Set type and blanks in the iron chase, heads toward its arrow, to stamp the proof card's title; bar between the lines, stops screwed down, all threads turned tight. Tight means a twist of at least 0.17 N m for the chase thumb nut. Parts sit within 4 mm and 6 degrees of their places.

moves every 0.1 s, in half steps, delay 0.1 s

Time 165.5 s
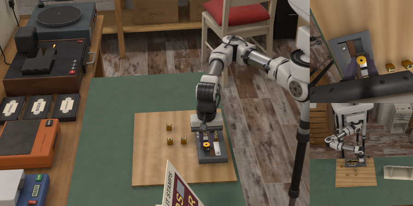C533 R534776600500600500402500522024e568721683

R500502500500626500500
R500502500502624500500
R500502500502624500500e500496502
R500502500500626500500
R500502500500626502500
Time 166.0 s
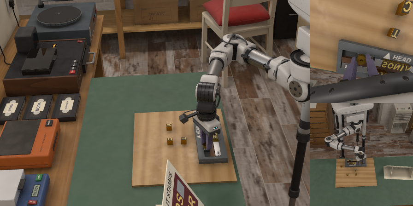C533 R534776600500600499476501597024e568719683

R500502500502626502500
R500502500500626500500e498494496
R500502500500626500500
R500502500500626500500
R500502500500626500500e498494496
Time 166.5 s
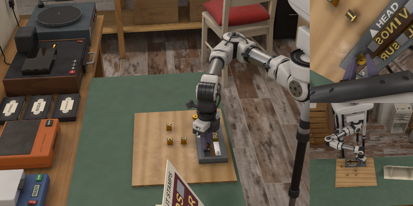C533 R534776600500600500576500565024e568717683

R500502500500626500500
R500502500500618500500
R500502500500576500500
R500502500500530500500
hold
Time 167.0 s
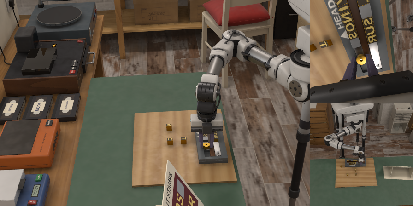C533 R534776600500600500600500492024e568715683

R500502500500500500500
R500502500500500500510
R500502500500500500505
hold
hold
hold
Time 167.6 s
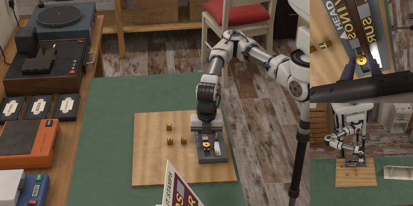C533 R534776600500600500600500491034e568715683

hold
R500500500500490500500
R500500500500450500500e498510498
R500500500500404500500
R500500498500380500500
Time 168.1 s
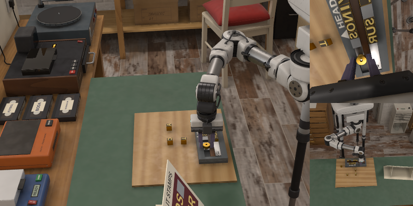C533 R534776600500600500599500514029e568716683

R500500500500374500500
R500500500500372500500e500510500
R500500500500372500500
R500500500500374500500
R500500500500374500500
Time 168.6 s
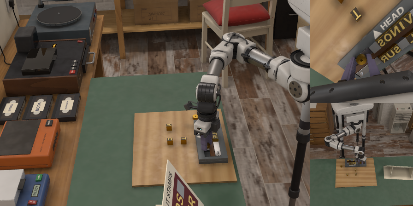C533 R534776600500600500531500595029e568718683

R500500500500374500500e498512498
R500500500500372500500
R500500500500372500500
R500502500500374500500
R500500500500374500500e500510500
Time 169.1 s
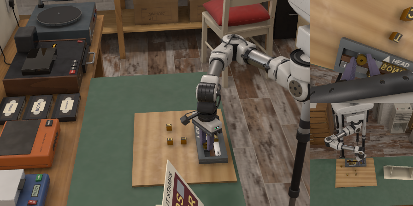C533 R534776600500600500428500569029e568720683

R500500500500374498500
R500500500500372498500
R500500500500372500500
R500500500500374500500e500508500
R500500500500374500500
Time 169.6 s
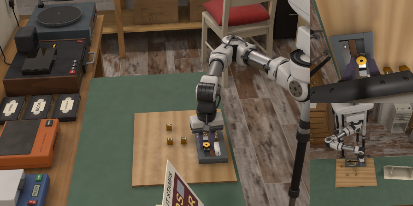C533 R534776600500600500406500465029e568721683

R500500500500374500500
R500500500500372500500
R500500500500372498500e498508498
R500500500500374498500
R500500500500374500500
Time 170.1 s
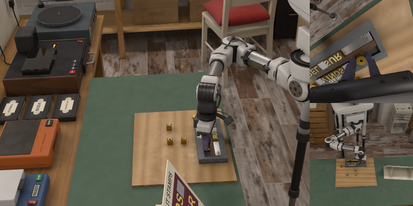C533 R534776600500600500491500400029e567723683

R500500500500374500500
R500500500500372500500e500506500
R500500500500382500484
R500500500500424500500
R500500500500468500500
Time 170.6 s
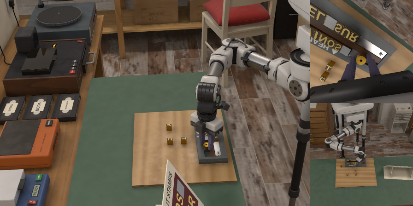C533 R534776600500600500583500444029e568723683

hold
hold
hold
R500500500500510500500
R500500500500550500500
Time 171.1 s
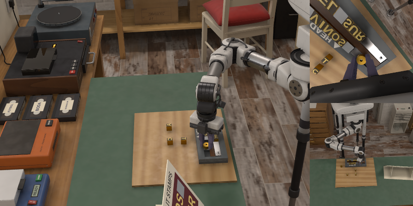C533 R534776600500600500586500449023e568723683

R500500500500596500500
R500500500500622500500e500504500
R500500500500626500500
R500500500500626500500
R500500500500628500500
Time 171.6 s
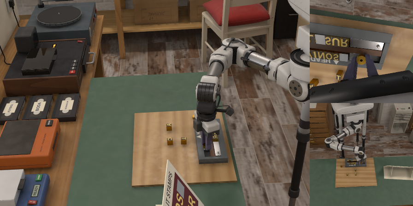C533 R534776600500600500515500401023e568723683

R500500500500628500500
R500500500500626500500
R500500500500626500500e498498496
R500500498500628500500
R500500498500628500500
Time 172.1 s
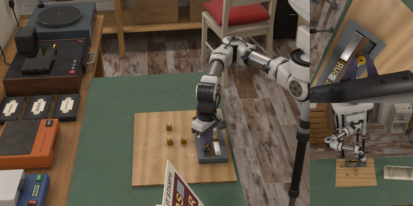C533 R534776600500600499411500454023e568722683

R500500498500626500500
R500500500500626500500e498500498
R500500500500628500500
R500500500500628500500
R500500498500628500500
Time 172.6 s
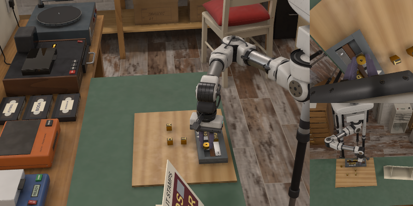C533 R534776600500600499420500560023e568721683

R500500498500626500500
R500500498500626500500
R500500500500628500500e498496496
R500500500500628500500
R500500500500628500500
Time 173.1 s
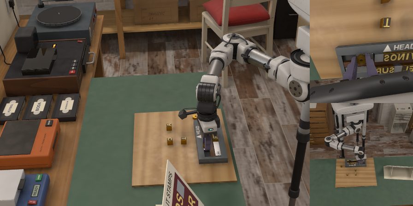C533 R534776600500600499519501598023e568719683

R500500500500626500500
R500500500500626500500e500496500
R500500500500628500500
R500500500500628500500
R500500500500618500500
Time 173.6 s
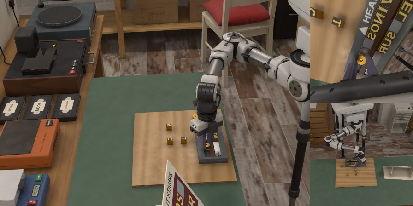C533 R534776600500600500593501536023e568717683

R500500500500576500500
R500500500500532500500
hold
hold
R500500500500500500510
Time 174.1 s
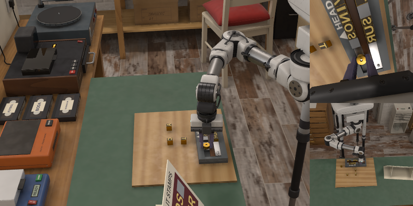C533 R534776600500600500600500491023e568716683

R500500500500500500507
hold
hold
R500500500500492500500
R500500500500450500500e498512498
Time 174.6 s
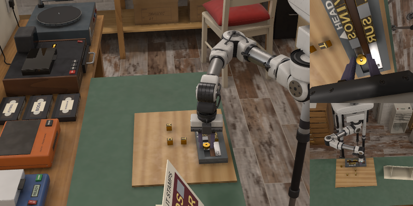C533 R534776600500600500600500493030e568716683

R500500500500404500500
R500500500500378500500
R500500500500374500500
R500500500500374500500e500508500
R500500500500372500500
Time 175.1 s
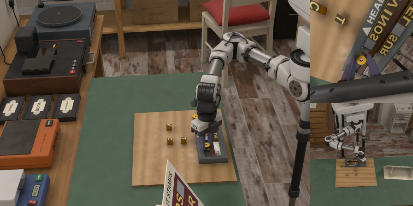C533 R534776600500600500561501579030e568718683

R500500500500372500500
R500500500500372500500e498512498
R500500500500374500500
R500500500500374500500
R500500500500374500500
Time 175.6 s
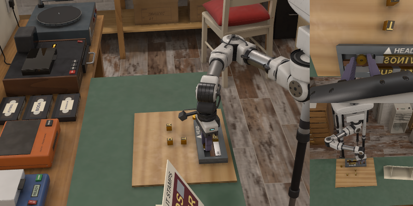C533 R534776600500600500455500589030e568720683

R500500500500372500500
R500500500500372500500e498510500
R500500500500372500500
R500500500500374500500
R500500500500374500500
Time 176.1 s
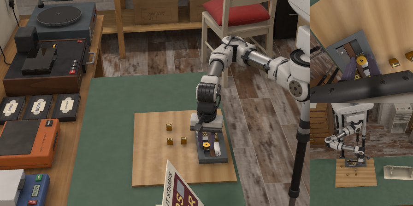C533 R534776600500600500400500498030e568721683

R500500500500374498500e500506502
R500500500500372498500
R500500500500372500500
R500500500500372500500
R500500500500374500500e500506500
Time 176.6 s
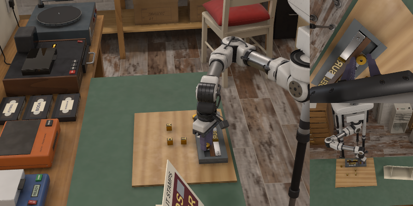C533 R534776600500600500459500409030e568722683

R500502500500374498500
R500500500500374500500
R500500500500372500500
R500500500500372500500e500508500
R500500500500382500484
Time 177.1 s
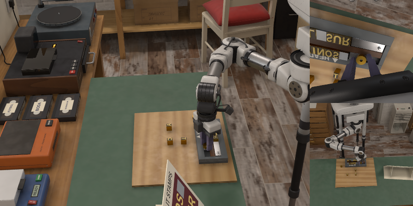C533 R534776600500600500564500423030e568723683

R500500500500424500500
R500500500500468500500
hold
R500500500500508500500
R500500500500552500500
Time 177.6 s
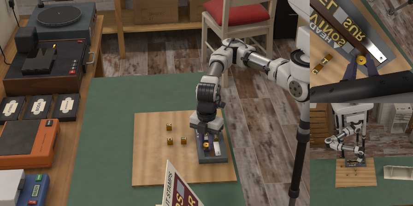C533 R534776600500600499584500445024e568724683

R500500500500596500500
R500500500500622500500e500500500
R500500500500626500500
R500500500500626500500
R500500500500626500500
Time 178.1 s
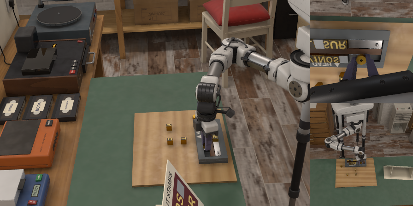C533 R534776600500600500504500400024e568723683

R500500500500628500500e500498500
R500500500500628500500
R500500500500628500500
R500500498500626500500
R500500498500626500500e498498500
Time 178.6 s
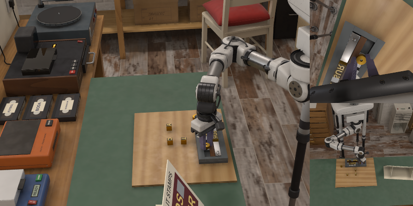C533 R534776600500600500412500453024e568721683

R500500498500628500500
R500500500500628500500
R500500500500628500500e500498500
R500500500500626500500
R500500498500626500500
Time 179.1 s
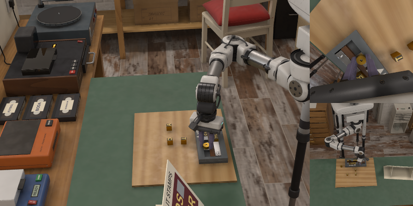C533 R534776600500600500420500560024e568721683

R500500498500628500500
R500500498500628500500e498500498
R500500500500626500500
R500500500500626500500
R500500500502628500500
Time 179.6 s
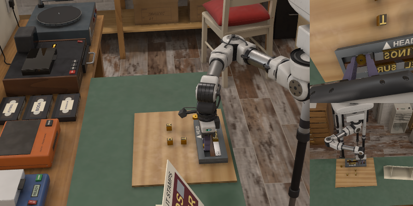C533 R534776600500600499519501598024e568720683

R500500500502628500500
R500500500500628500500
R500500500500626500500
R500500500500626500500e502498502
R500500500502618500500
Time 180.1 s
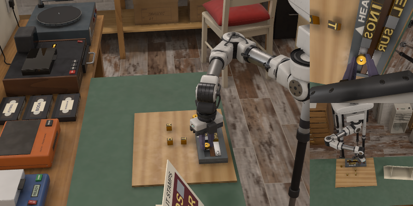C533 R534776600500600499597500526024e568717683

R500500500502578500500
R500500500500532500500
hold
hold
R500500500500500500510
R500500500500500500505
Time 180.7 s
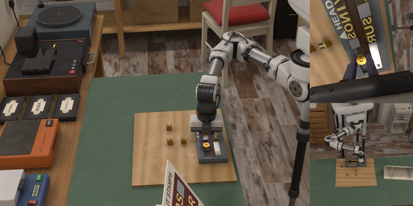C533 R534776600500600500600500491024e568717683

hold
hold
hold
hold
R500500500500492500500
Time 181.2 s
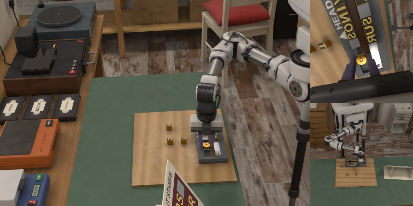C533 R534776600500600500600500491029e568717683

R500500500500450500500
R500500500500404500500
R500500500500378500500e498512498
R500500500500374500500
R500500500500374500500
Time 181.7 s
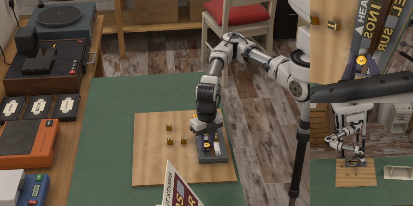C533 R534776600500600500577500564029e568718683

R500500500500374500500
R500500500500372500500
R500500500500372500500e500510500
R500500500500374500500
R500500500500374500500
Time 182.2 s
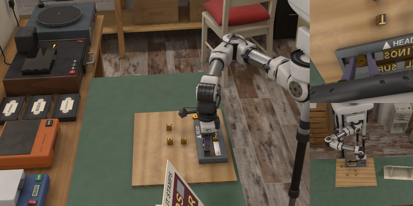C533 R534777600500600500476500597029e568720683

R500500500500372500500
R500500500500372498500
R500500500500374498500e498512500
R500500500500374500500
R500500500500374500500
